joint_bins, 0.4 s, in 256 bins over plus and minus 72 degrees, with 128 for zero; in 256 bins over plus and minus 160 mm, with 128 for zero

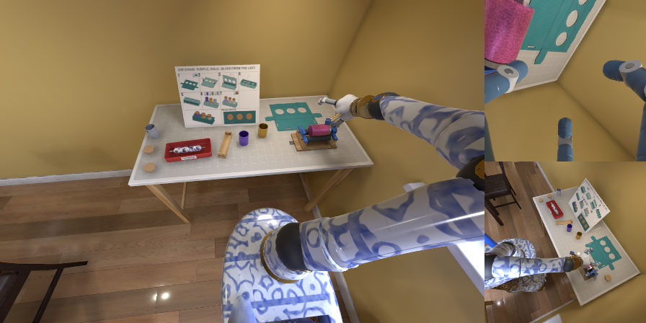R joints 98 32 73 107 4 18 -45, 560 -282 210, 79 1 -61, 61 0 79, 86, tips 0 -51 146, 44 26 146, -44 25 147. Torso joints 449. Base. Camera 12 145 643, 58 -5 -82, -9 -100 0

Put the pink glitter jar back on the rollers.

done
